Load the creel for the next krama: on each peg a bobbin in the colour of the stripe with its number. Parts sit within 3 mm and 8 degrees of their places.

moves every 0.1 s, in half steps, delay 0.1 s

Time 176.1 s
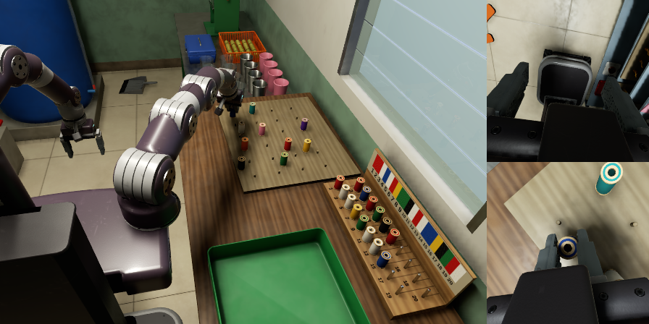C543 R499697540513587548597500475025e475621449 L373707471500600500598500522094e368598424

R532440457500508500500
R548462434500512500500
R561480417499514502500
R568492408498516501500
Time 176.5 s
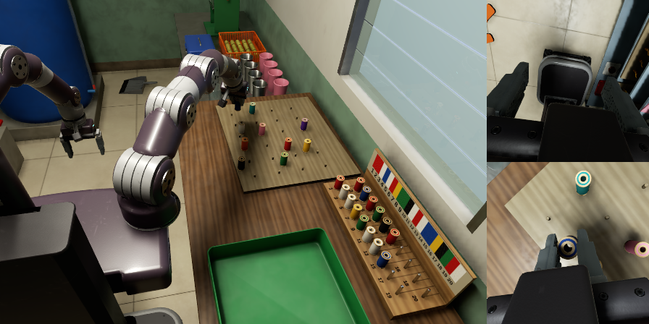C543 R509685528516586548595500467025e479604442 L373707471500600500598500522094e368598424

R570500407498518499500
R570502407498520499500
R571502405498520499500
R570500407500520500500
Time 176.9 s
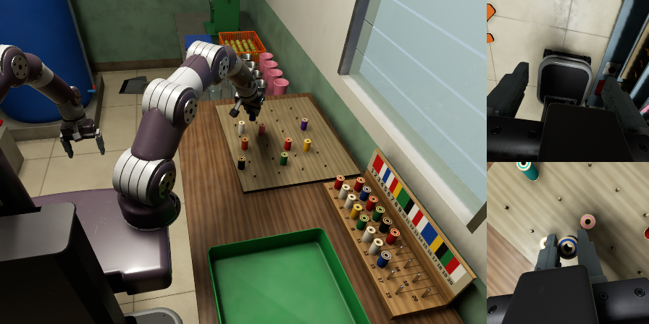C543 R522685511522587545590500456025e485594432 L373707471500600500598500522094e368598424

R571500405500522500500
R570502407498522499500
R570502407498522499500
R571502405498522499500
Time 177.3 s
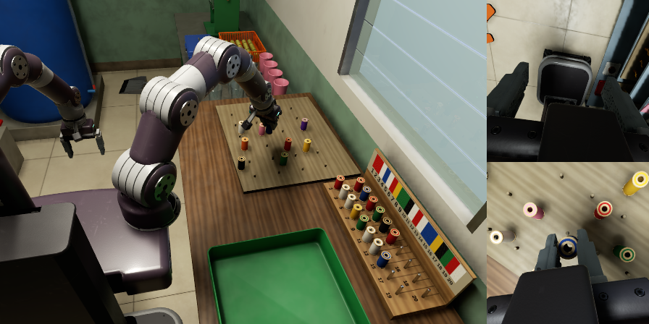C543 R539685488529587541581500441025e492589423 L373707471500600500598500522094e368598424

R571500405500524500500
R573502403500526500500
R572502405498524499500
R573502403498524499500
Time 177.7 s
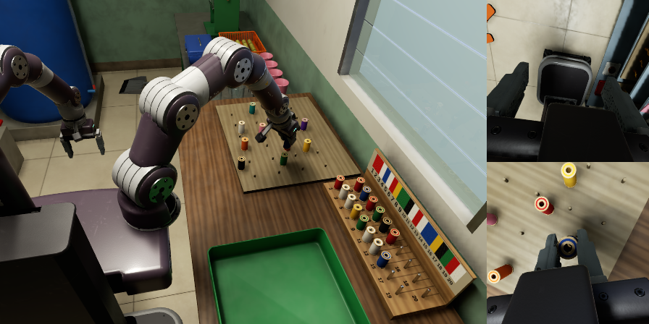C543 R554685469536587535569501428025e498587414 L373707471500600500598500522094e368598424

R573502403498526499500
R573500403500526500500
R571500403501524498500
R571500403499524498500
